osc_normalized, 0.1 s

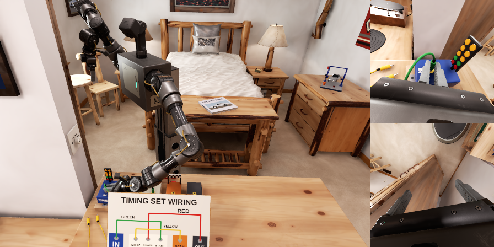R 331 -93 1381, 6 -28 -96, 13 95 -27, 110. L 466 333 914, 54 -74 -40, -80 -60 0, 12. Base. Camera 658 1229 1796, -53 -68 -51, -80 60 2

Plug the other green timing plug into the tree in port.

[0.000, 0.000, 0.000, 0.000, 0.000, 0.000, -1.00, 0.000, 0.000, -0.025, 0.000, 0.000, 0.000, 1.00, 0.000, 0.000, 0.000]
